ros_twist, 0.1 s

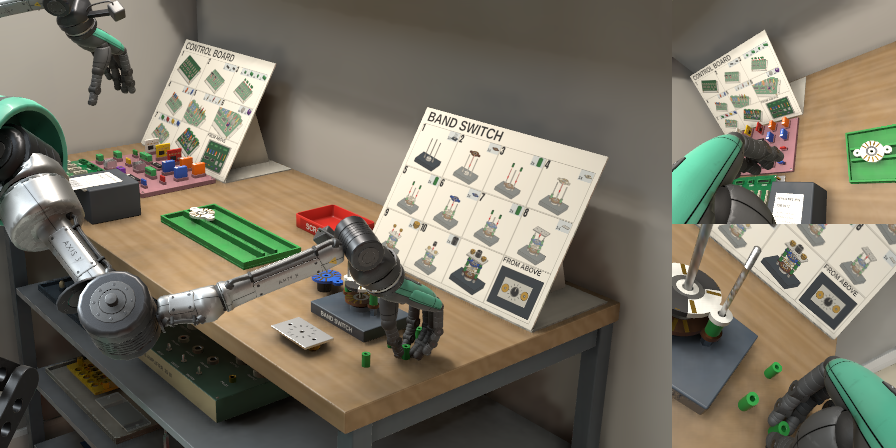R 243 -752 858, 0 0 -100, 87 -49 0, 4, tips 16 36 124, 22 55 126, 4 55 126, -13 49 122, -28 51 109. L 506 -67 1127, 0 0 -100, -100 0 0, 96, tips 15 12 123, 21 -106 124, 4 -106 125, -13 -107 122, -28 -104 102. Base. Camera -989 -1151 1525, 87 36 -34, 39 -92 1

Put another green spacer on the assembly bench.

right_twist: {linear: {x: 0.000, y: 0.000, z: 0.000}, angular: {x: 0.00, y: 0.00, z: 0.00}}
right_gripper: {position: 0.002}
right_thumb: {thumb_x: 0.000, thumb_y: -0.050, thumb_z: 0.009}
right_index: {index_x: 0.010, index_y: 0.040, index_z: 0.010}
right_middle: {middle_x: 0.000, middle_y: 0.020, middle_z: 0.010}
right_ring: {ring_x: 0.000, ring_y: 0.000, ring_z: 0.000}
right_little: {little_x: 0.000, little_y: 0.000, little_z: 0.000}
left_twist: {linear: {x: 0.000, y: 0.000, z: 0.000}, angular: {x: 0.00, y: 0.00, z: 0.00}}
left_gripper: {position: 0.096}
left_thumb: {thumb_x: 0.000, thumb_y: 0.000, thumb_z: 0.000}
left_index: {index_x: 0.000, index_y: 0.000, index_z: 0.000}
left_middle: {middle_x: 0.000, middle_y: 0.000, middle_z: 0.000}
left_ring: {ring_x: 0.000, ring_y: 0.000, ring_z: 0.000}
left_little: {little_x: 0.000, little_y: 0.000, little_z: 0.000}
cmd_vel: {linear: {x: 0.000, y: 0.000}, angular: {z: 0.00}}
